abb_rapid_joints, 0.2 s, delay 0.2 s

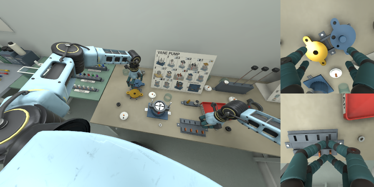R joints 78 64 -108 108 -105 65 -52, 414 -289 850, 0 0 -100, 17 -99 0, 0, tips 19 -8 130, 19 8 130, -19 5 130, -19 -5 130. L joints 86 38 -110 76 -87 67 20, 542 234 881, 0 0 -100, 95 -31 0, 88, tips 19 52 131, 19 -52 131, -19 -53 131, -19 53 131. Torso joints 757. Base. Head 21 57. Camera 119 25 1444, 51 20 -84, 37 -93 0
T_ROB_R: MoveAbsJ [78.0,64.3,-107.5,107.8,-104.8,65.0,-52.2], vmax, fine, tool0;
T_ROB_R: g_MoveTo 0.0;
T_ROB_R: Set_thumb [18.6,-7.9,130.1];
T_ROB_R: Set_index [18.6,8.2,130.5];
T_ROB_R: Set_middle [-18.6,5.2,130.1];
T_ROB_R: Set_ring [-18.6,-5.2,129.9];
T_ROB_L: MoveAbsJ [86.2,38.1,-110.5,76.1,-87.3,67.1,20.1], vmax, fine, tool0;
T_ROB_L: g_MoveTo 87.8;
T_ROB_L: Set_thumb [18.5,51.7,131.4];
T_ROB_L: Set_index [18.6,-52.3,130.9];
T_ROB_L: Set_middle [-18.6,-52.5,131.0];
T_ROB_L: Set_ring [-18.6,52.7,131.0];
Set_torso [756.6];
Set_base [0.0,0.0,0.0];
Set_head [21.5,56.8];

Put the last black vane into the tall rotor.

T_ROB_R: MoveAbsJ [84.5,55.4,-102.6,115.6,-100.5,75.9,-13.3], vmax, fine, tool0;
T_ROB_R: Set_thumb [18.6,7.1,122.8];
T_ROB_R: Set_index [18.6,-14.7,117.9];
T_ROB_R: Set_middle [-18.6,-15.3,118.1];
T_ROB_R: Set_ring [-18.6,15.3,118.1];
T_ROB_L: MoveAbsJ [86.4,38.2,-110.4,76.2,-87.3,67.3,20.1], vmax, fine, tool0;
T_ROB_L: g_MoveTo 87.7;
T_ROB_L: Set_thumb [18.6,51.7,131.5];
T_ROB_L: Set_index [18.6,-51.7,131.0];
T_ROB_L: Set_middle [-18.6,-52.7,131.0];
T_ROB_L: Set_ring [-18.6,53.1,131.0];
Set_torso [755.3];
